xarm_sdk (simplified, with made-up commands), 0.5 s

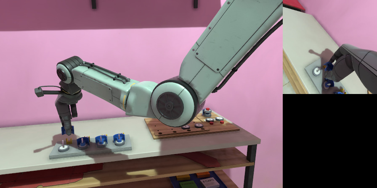R 611 -443 94, 0 0 -100, 44 -90 0, 16, tips 19 32 149, 20 81 150, 9 53 78, -14 51 70. Base. Camera 385 254 378, -9 -97 -23, -99 10 -4
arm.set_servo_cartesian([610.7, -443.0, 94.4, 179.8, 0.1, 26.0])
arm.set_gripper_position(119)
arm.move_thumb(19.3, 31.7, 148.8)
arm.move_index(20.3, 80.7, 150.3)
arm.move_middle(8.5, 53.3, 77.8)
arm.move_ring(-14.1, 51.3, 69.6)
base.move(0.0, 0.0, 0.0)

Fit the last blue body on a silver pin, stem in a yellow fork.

arm.set_servo_cartesian([628.5, -432.9, 80.5, 179.9, 0.0, 24.1])
arm.set_gripper_position(7)
arm.move_thumb(20.5, 38.2, 147.6)
arm.move_index(21.1, 73.9, 148.9)
arm.move_middle(8.5, 53.3, 77.7)
arm.move_ring(-14.1, 51.4, 69.6)
